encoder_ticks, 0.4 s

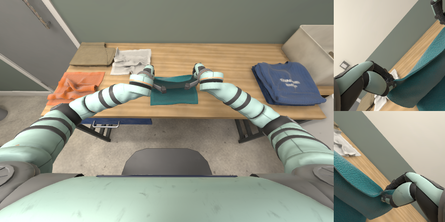R joints 39 40 -41 117 30 -92 89, 538 -145 955, 39 0 -92, 92 -1 39, 1, tips 15 32 104, 18 45 105, 6 45 104. L joints 49 34 -53 119 34 -107 104, 512 74 967, 39 0 -92, -92 0 -39, 0, tips 17 -38 102, 19 -46 105, 7 -43 104. Torso joints 275. Base. Head 0 57. Camera 109 0 1383, 46 0 -89, 0 -100 0
2495,2502,1582,3381,2390,997,3060,1,15,32,104,18,45,105,6,45,104,2605,2440,1450,3398,2440,827,3232,0,17,-38,102,19,-46,105,7,-43,104,275,0,0,2048,2048,2700

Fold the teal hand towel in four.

2410,2509,1526,3408,2248,1048,3100,0,19,70,81,16,22,91,4,34,98,2527,2443,1365,3422,2296,854,3285,0,19,-68,82,15,-21,90,5,-33,98,275,0,0,2048,2047,2699
